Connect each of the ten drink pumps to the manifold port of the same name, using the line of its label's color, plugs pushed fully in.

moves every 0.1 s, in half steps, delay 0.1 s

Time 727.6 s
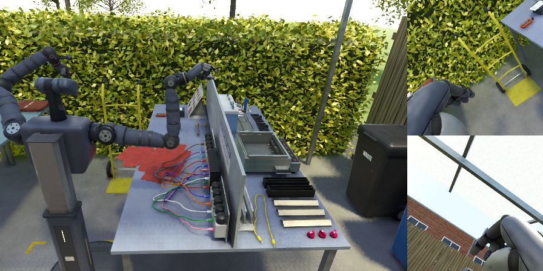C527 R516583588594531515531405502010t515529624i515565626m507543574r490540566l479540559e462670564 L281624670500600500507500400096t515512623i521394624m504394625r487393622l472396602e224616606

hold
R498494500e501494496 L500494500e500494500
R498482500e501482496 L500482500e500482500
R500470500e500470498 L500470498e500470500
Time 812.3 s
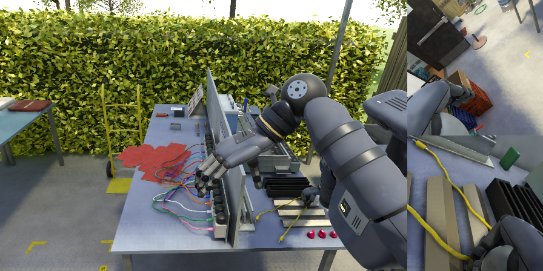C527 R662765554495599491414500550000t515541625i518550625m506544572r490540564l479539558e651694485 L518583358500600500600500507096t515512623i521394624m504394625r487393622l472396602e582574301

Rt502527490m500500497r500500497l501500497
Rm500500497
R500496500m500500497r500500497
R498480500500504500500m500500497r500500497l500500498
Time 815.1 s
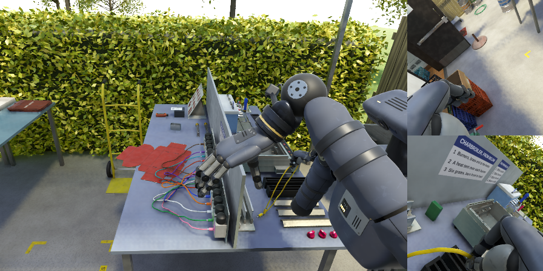C527 R632702563480596520451472583000t514544625i516553626m507545563r490543556l478542551e618699478 L518583358500600500600500507096t515512623i521394624m504394625r487393622l472396602e582574301

hold
R485482504504504501500
R468464507510510504500
R460456509511512506500
R458456509511512506500e453490500
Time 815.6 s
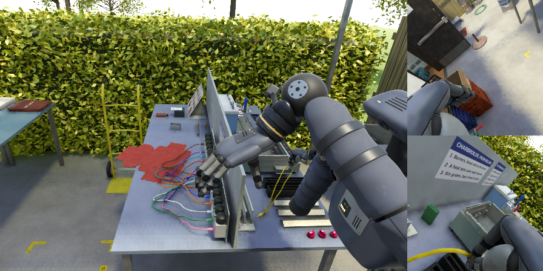C527 R630700564480595523453470583000t514544625i516553626m507545563r490543556l478542551e614699478 L518583358500600500600500507096t515512623i521394624m504394625r487393622l472396602e582574301

R458454511511512504500e451488502
R459454511511512504500
R462454510511512506500
R466452510511510506500
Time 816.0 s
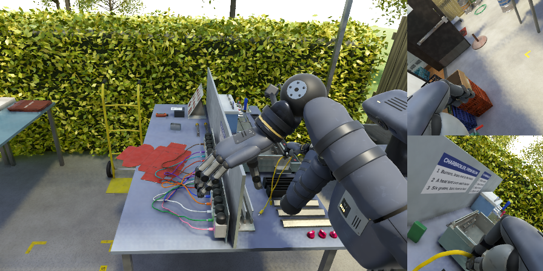C527 R621690566479592533462461584000t514544625i516552626m507545563r490543556l478542551e604697477 L518583358500600500600500507096t515512623i521394624m504394625r487393622l472396602e582574301

R470452511511510504500
R472452509513510504500
R476452510513508504500
R480452509511506504500e472484509
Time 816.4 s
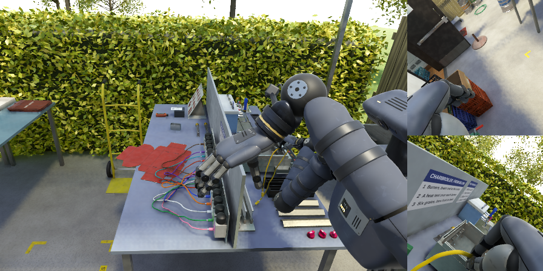C527 R613678569479587544472451583000t514544625i516552626m507545563r490543556l478542551e597694477 L518583358500600500600500507096t515512623i521394624m504394625r487393622l472396602e582574301

R482452509511506504500
R486452510511506504500
R488452510512506502500
R486452508512506502500
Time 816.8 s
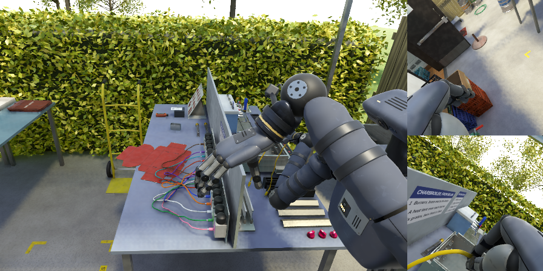C527 R609667572479582553478443579000t514544625i516553626m507545563r490543556l478542551e592691479 L518583358500600500600500507096t515512623i521394624m504394625r487393622l472396602e582574300

R486454508511506504500
R488454510511506504500
R488452510512506502500
R486450508512506502500
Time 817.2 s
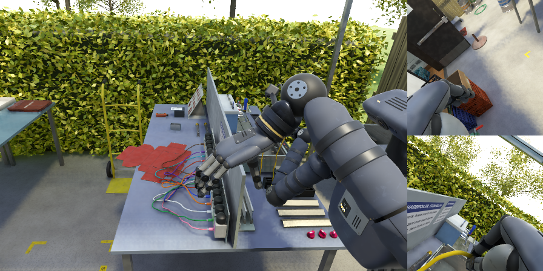C527 R606656574479577561483436575000t514544625i516552626m507545563r490543556l478542551e589689482 L518583358500600500600500507096t515512623i521394624m504394625r487393622l472396602e582574300

R486448510511506504500
R488442510511506504500e478478521
R490436510512506502500e479476527
R492430511514506502500e484476532
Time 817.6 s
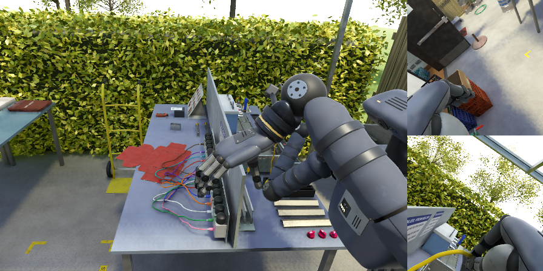C527 R603644577481571568488429570000t514544625i516552626m507545563r490543556l478542551e585685486 L518583358500600500600500507096t515512623i521394624m504394625r487393622l472396602e582574300

R494422511514506502500e489472541
R496416510514504502500e491464549
R498412510512502502500
R500410510512504502500
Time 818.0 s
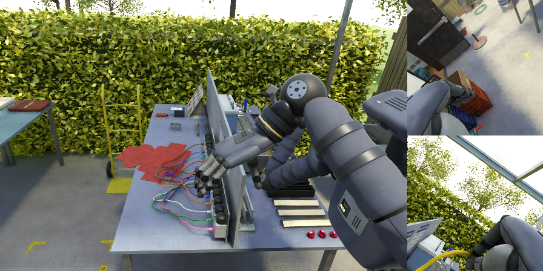C527 R601627579483563576491423563000t514544625i516552626m507545563r490543556l478542551e582678495 L518583358500600500600500507096t515512623i521394624m504394625r487393622l472396602e582574301

R500408510512504502500
R498408510512502502500
R498408510514502502500
R500408510514504502500
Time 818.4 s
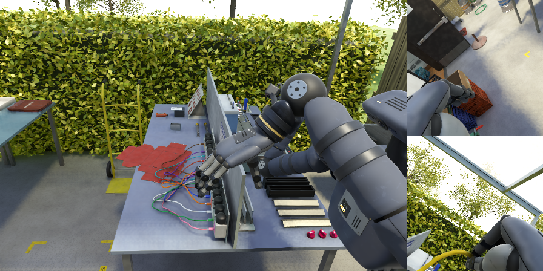C527 R601606582484556581494417556000t514544625i516552626m507545563r490543556l478542551e582668507 L518583358500600500600500507096t515512623i521394624m504394625r487393622l472396602e582574301

R501408508514504502500
R499408506514502502500
R500408502512500502500
R502408500512500502500
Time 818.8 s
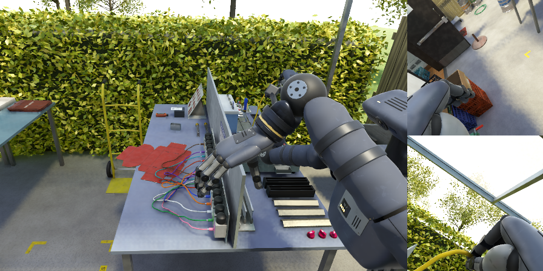C527 R601585584485547587497412548000t514544625i516552626m507545563r490543556l478542551e584656518 L518583358500600500600500507096t515512623i521394624m504394625r487393622l472396602e582574301

R500408498514500500500
R501408496514500500500
R501410494514500502500
R501410494514500502500
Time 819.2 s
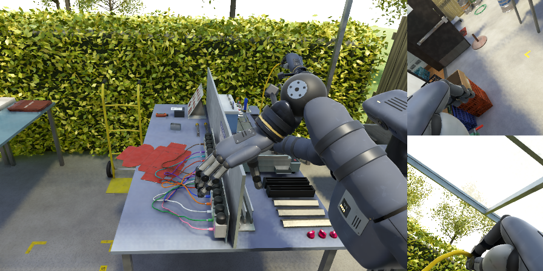C527 R601567584485540590497409540000t514544625i516552626m507545563r490543556l478542551e590644528 L518583358500600500600500507096t515512623i521394624m504394625r487393622l472396602e582574301

R501408494512500500500
R501408494512500500500
R501408494514500502500
R501408496514498502500
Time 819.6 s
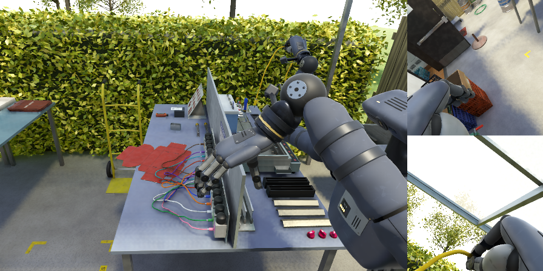C527 R601544583486531594498405531000t514544625i516552626m507545563r490543556l478542551e601630535 L518583358500600500600500507096t515512623i521394624m504394625r487393622l472396602e582574301

R503408496514498500500
R503410494514500500500
R501418494512500502500
R499432494510498502500e568438494
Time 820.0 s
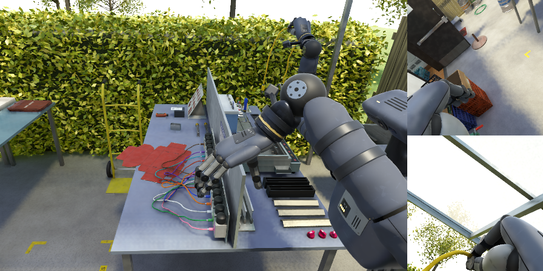C527 R601523583486522597498402522000t514544625i516552626m507545563r490543556l478542551e621615540 L518583358500600500600500507096t515512623i521394624m504394625r487393622l472396602e582574301

R499462496e527468495
R496488497
R496500501502500500500
hold
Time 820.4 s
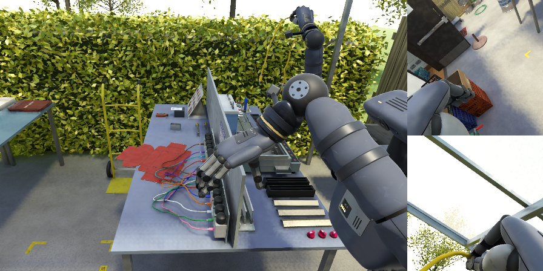C527 R601513582485518597499402518000t514544625i516552626m507545563r490543556l478542551e630606539 L519583357500600500600500507096t515512623i521394624m504394625r487393622l472396602e582575301

hold
hold
R505498497
R503498496
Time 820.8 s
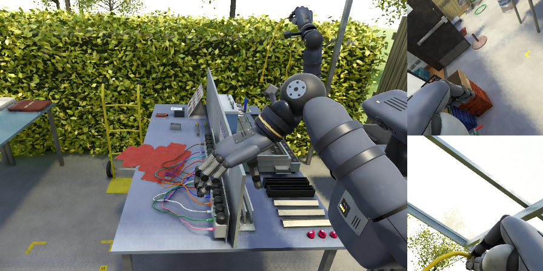C527 R601514582485517597499401517000t514544625i516552626m507545563r490543556l478542551e630606539 L518583358500600500600500507096t515512623i521394624m504394625r487393622l472396602e582574301

R503498496
hold
hold
hold
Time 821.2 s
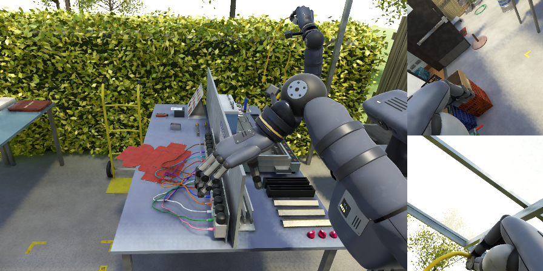C527 R601513582485517597499401517000t514544625i516552626m507545563r490543556l478542551e630606539 L518583358500600500600500507096t515512623i521394624m504394625r487393622l472396602e582574301

hold
hold
hold
hold
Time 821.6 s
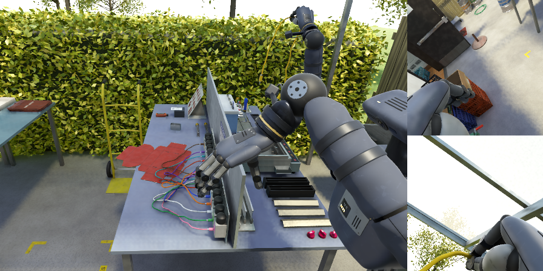C527 R601513582485517597499401517000t514544625i516552626m507545563r490543556l478542551e630606539 L518583358500600500600500507096t515512623i521394624m504394625r487393622l472396602e582574301

hold
hold
hold
B502500499
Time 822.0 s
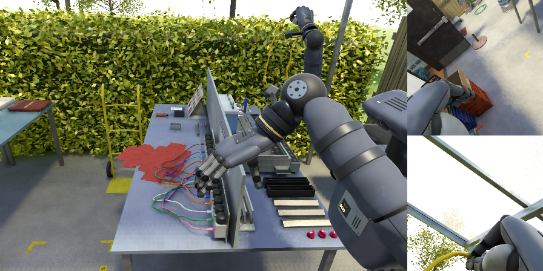C527 R601513582485517597499401517000t514544625i516552626m507545563r490543556l478542551e630606539 L518583358500600500600500507096t515512623i521394624m504394625r487393622l472396602e582575301

L500500498 B507500499
R496500499 B513500500
B519500500
B524500500
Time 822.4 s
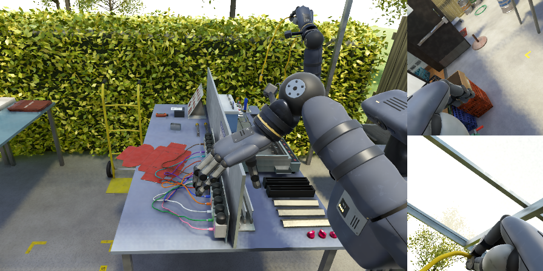C527 R600513582485517597500401517000t514544625i516552626m507545563r490543556l478542551e627606538 L517582358500600500600500507096t515512623i521394624m504394625r487393622l472396602e579575300

B528500500
B532500501
B537500501
B542500500
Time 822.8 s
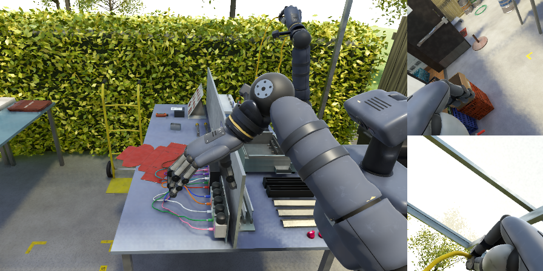C527 R586514581485517597499401517000t514544625i516552626m507545563r490543556l478542551e615606538 L503583357500600500600500507096t515512623i521394624m504394625r487393622l472396602e567575300

B546500500
L494502499 B550500500
R492500499 B553500500
B557500500
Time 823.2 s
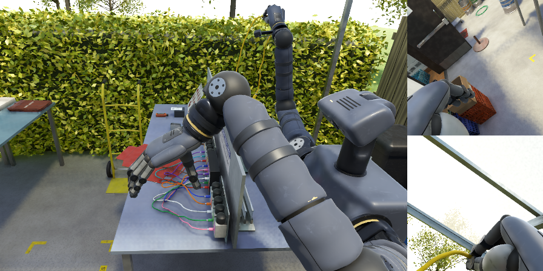C527 R567513580485517597499401517000t514544625i516552626m507545563r490543556l478542551e595606536 L484583355500600500600500507096t515512623i521394624m504394625r487393622l472396602e546575298

B560500501
B563500501
B565500500
B567500500
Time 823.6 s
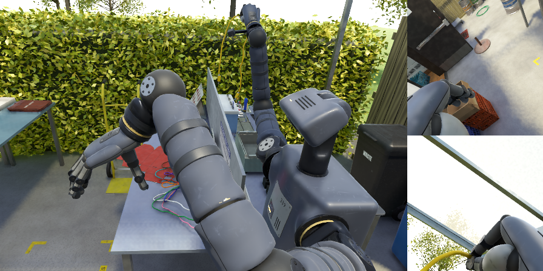C527 R543514578485517597499401517000t514544625i516552626m507545563r490543556l478542551e568606534 L460583353500600500600500507096t515512623i521394624m504394625r487393622l472396602e520575296

B569500500
B571500500
B572500500
B572500500
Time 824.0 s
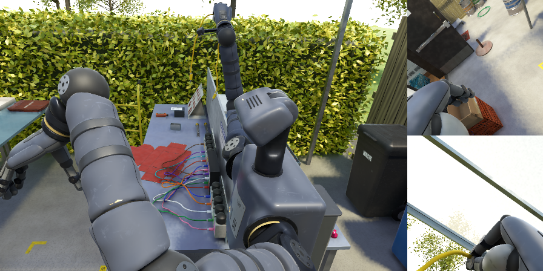C527 R509514575485517597499401517000t514544625i516552626m507545563r490543556l478542551e537606532 L426583351500600500600500507096t515512623i521394624m504394625r487393622l472396602e489575294

B572500501
B573500501
B573500500
B572500500
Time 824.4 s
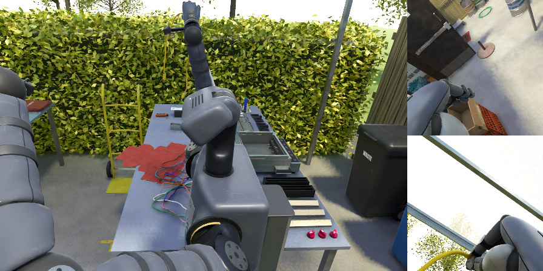C527 R476514573485517597499401517000t514544625i516552626m507545563r490543556l478542551e505606530 L393583348500600500600500507096t515512623i521394624m504394625r487393622l472396602e457575292

B570500500
B569500500
B567500500
B565500501
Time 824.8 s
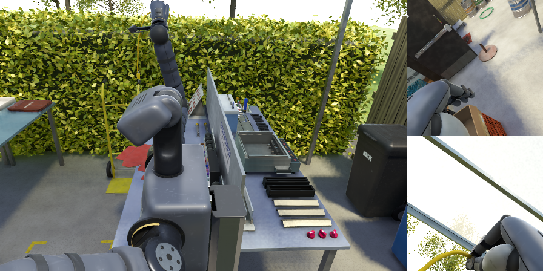C527 R444514571485517597499401517000t514544625i516552626m507545563r490543556l478542551e473606528 L361583346500600500600500507096t515512623i521394624m504394625r487393622l472396602e425575289

B562500501
B560500500
B557500500
B553500500
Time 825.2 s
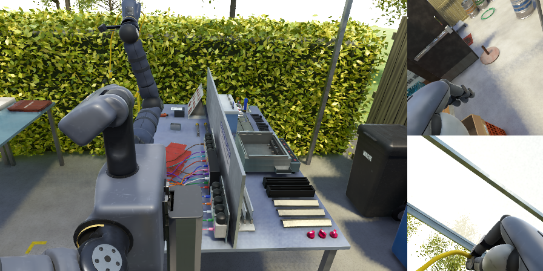C527 R416514569485517597499401517000t514544625i516552626m507545563r490543556l478542551e445606525 L333583344500600500600500507096t515512623i521394624m504394625r487393622l472396602e398575287

B549500500
B545500500
B541500500
B537500500
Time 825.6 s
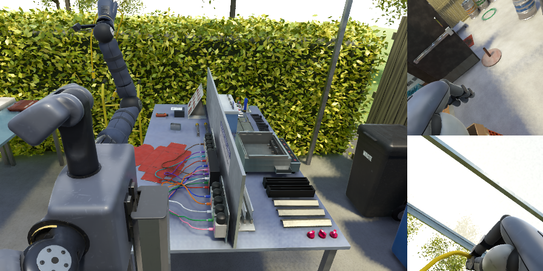C527 R395514567485517597499401517000t514544625i516552626m507545563r490543556l478542551e423606524 L313583342500600500600500507096t515512623i521394624m504394625r487393622l472396602e375575285

B533500500
B528500500
B523500500
B518500500
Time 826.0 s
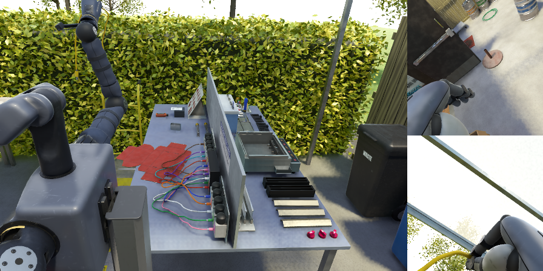C527 R378514566485517597499401517000t514544625i516552626m507545563r490543556l478542551e408606523 L296583341500600500600500507096t515512623i521394624m504394625r487393622l472396602e360575284

B513500500
B507500500
hold
B502500496
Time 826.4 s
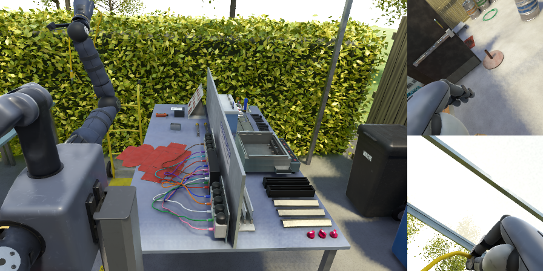C527 R372514565485517597499401517000t514544625i516552626m507545563r490543556l478542551e402606522 L290583341500600500600500507096t515512623i521394624m504394625r487393622l472396602e354575284

B506500490
B510500483
B514500476
R489502502 L489504502 B518500469
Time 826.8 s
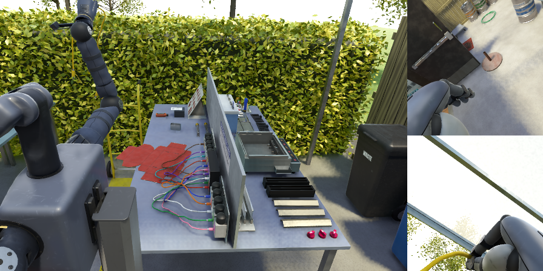C527 R377513566487517598500401517000t514544625i516552626m507545563r490543556l478542551e403606523 L288582344500600500600500505096t515512623i521394624m504394625r487393622l472396602e349575286

L493502503 B521499463
R500500502 B524499457
R506500501 B528499453
L502498502 B531499448
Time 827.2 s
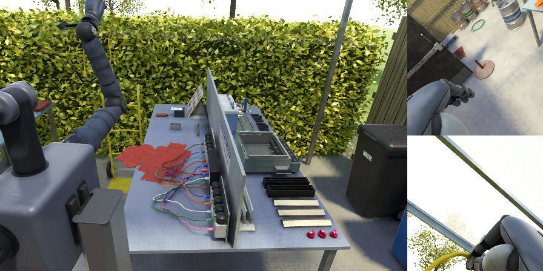C527 R386513570498517599501401517000t514544625i516552626m507545563r490543556l478542551e409606523 L274583359500600500600500493096t515512623i521394624m504394625r487393622l472396602e329575294

B534498441
B537498436
R497500504 B539498434
B541497430
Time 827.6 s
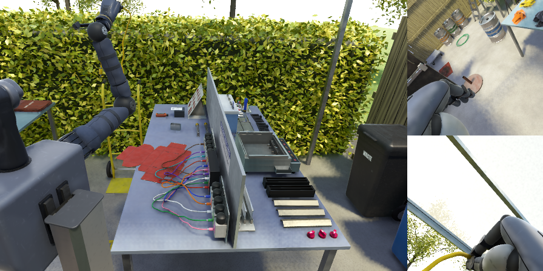C527 R405513573516517597505401516000t514544625i516553626m507545563r490543556l478542551e419606523 L257583386500600500597500476096t515512623i521394624m504394625r487393622l472396602e299574312

L502500502 B543497425
B545497424
B546497423
B547496420
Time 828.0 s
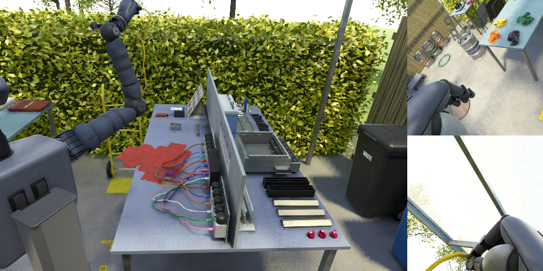C527 R429513572537517591508401515000t514544625i516553626m507545563r490543556l478542551e431606521 L242583424500600500589500454096t515512623i521394624m504394625r487393622l472396602e266574342

B548496418
L504500503 B548496419
B548496420
B548496419
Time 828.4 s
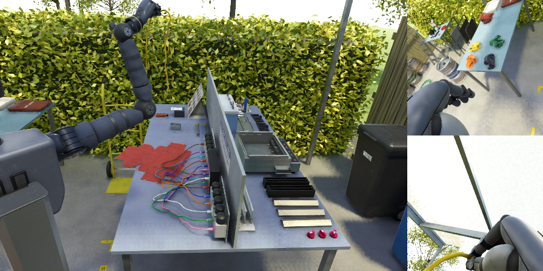C527 R454513565559517579511401512000t514544625i516553626m507545563r490543556l478542551e443606515 L235583469500600500575500433096t515512623i521394624m504394625r487393622l472396602e239574384

B547496420
B546496422
B545496425
B543496427
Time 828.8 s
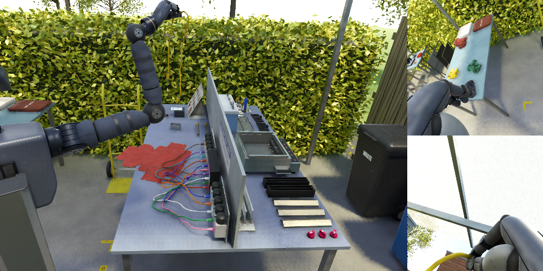C527 R477513552577517561514401509000t514544625i516553626m507545563r490543556l478542551e454606506 L241583514500600500555500417096t515512623i521394624m504394625r487393622l472396602e223574430

B542497430
L502498498 B540497435
B537497437
B534497441
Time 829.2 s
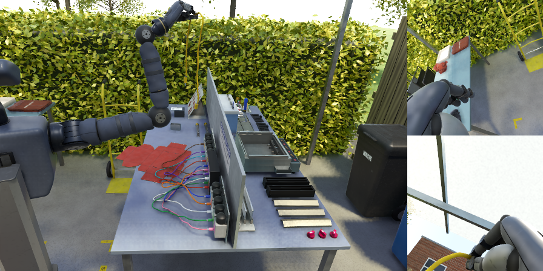C527 R494513536589517543516401506000t514544625i516553626m507545563r490543556l478542551e461606496 L255583551500600500536500407096t515512623i521394624m504394625r487393622l472396602e219574474

B532497448
R501500496 B529498453
L499500496 B525498459
B522498465
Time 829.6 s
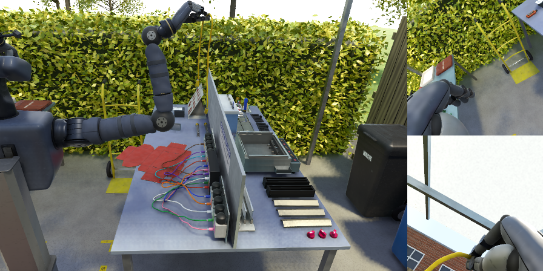C527 R505514521595517526517401503000t514544625i516553626m507545563r490543556l478542551e465606487 L272583578500600500519500402096t515512623i521394624m504394625r487393622l472396602e223574508

L497498495 B518498470
B514499477
R498498498 B511499483
L497498495 B507499488
